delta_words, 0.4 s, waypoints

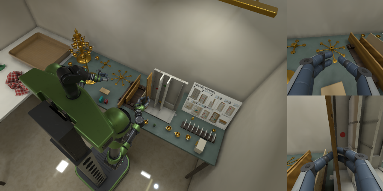R 107 1289 844, 52 1 86, 86 -4 -52, 3, tips 0 -9 144, 12 10 146, -12 11 146. L -254 1303 1074, 62 52 59, 69 -2 -72, 13, tips 0 15 146, 12 -14 146, -12 -14 146. Base. Camera 2276, 5 83 56, 100 -6 0

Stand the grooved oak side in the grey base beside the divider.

R right 16 down 4 away 8 tipaway 4 close 3t500517492i500480490m500482491 L away 1 open 1t500500500i500500500m500500500 B500500500
